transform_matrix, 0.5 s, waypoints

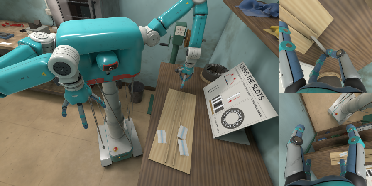R 401 -124 1185, 0 0 -100, 0 100 0, 126, tips 0 -73 123, 72 0 123, 0 72 123, -72 0 123. L 158 512 1003, -8 5 -100, -65 -76 1, 3, tips 0 11 124, 98 0 106, 0 -6 122, -99 0 106. Base. Camera 767 -35 1605, -66 24 -71, 31 95 3
right matrix: -1.000 0.000 -0.003 0.401 0.000 1.000 -0.002 -0.124 0.003 -0.002 -1.000 1.185; gripper: 0.126; thumb: 0.000 -0.073 0.123; index: 0.072 0.000 0.123; middle: 0.000 0.072 0.123; ring: -0.072 0.000 0.123
left matrix: 0.755 -0.651 -0.076 0.158 -0.649 -0.759 0.047 0.512 -0.088 0.014 -0.996 1.003; gripper: 0.003; thumb: 0.000 0.011 0.124; index: 0.098 0.000 0.106; middle: 0.000 -0.006 0.122; ring: -0.099 0.000 0.106
base: 0.000 0.000 0.000

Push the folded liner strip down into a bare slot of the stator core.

right matrix: -1.000 0.000 -0.004 0.401 0.000 1.000 -0.002 -0.124 0.004 -0.002 -1.000 1.185
left matrix: 0.819 -0.568 -0.085 0.153 -0.566 -0.823 0.047 0.521 -0.096 0.010 -0.995 1.007; gripper: 0.000; thumb: 0.000 0.010 0.122; index: 0.098 0.000 0.107; middle: 0.000 -0.003 0.122; ring: -0.098 0.000 0.106
